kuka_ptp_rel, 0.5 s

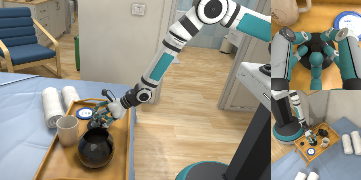R joints 3 67 92 -10 -28 149, 773 -15 244, 76 4 -65, -50 -61 -61, 34, tips 0 -28 147, 27 -9 146, 15 20 147, 13 -17 93, -25 -8 147. Torso joints 701. Camera 661 711 835, -5 -87 -50, -99 0 10

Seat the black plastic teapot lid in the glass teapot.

PTP_REL {A1 -0.02, A2 0.08, A3 -0.11, A4 0.01, A5 0.04, A6 0.00}
GRIP(29.8)
SET_middle({middle_x -3.7, middle_y -4.5, middle_z 0.3})
SET_little({little_x 5.2, little_y 1.1, little_z 0.4})
